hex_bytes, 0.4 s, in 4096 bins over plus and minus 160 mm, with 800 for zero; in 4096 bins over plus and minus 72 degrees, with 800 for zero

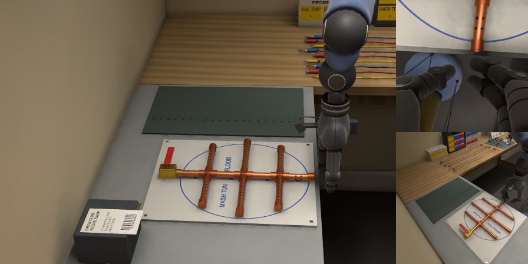R 259 884 1232, 0 100 0, 12 0 99, 19, tips 0 -22 176, 15 20 178, -15 20 178. Base. Camera 913, -3 52 85, 100 5 0

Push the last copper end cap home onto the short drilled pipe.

8807FB7FD800800800E07800800800800800800800800800800800800
